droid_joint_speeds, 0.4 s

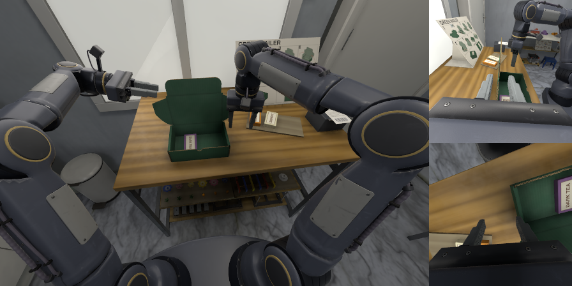R joints -11 20 12 77 -22 91 37, 461 -162 112, 0 0 -100, 23 97 0, 62. L joints -3 32 -15 60 63 98 84, 544 120 219, -2 -97 -24, -100 2 1, 30. Torso joints 273. Base. Camera 51 -11 485, 66 -9 -74, -14 -99 0

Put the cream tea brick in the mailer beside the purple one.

[0.33, 0.07, -0.19, -0.34, 0.00, 0.07, -0.33, 0.44, 0.00, 0.00, 0.00, 0.00, 0.00, 0.00, 0.00, 0.73, 0.000, 0.000, 0.000, 0.000]
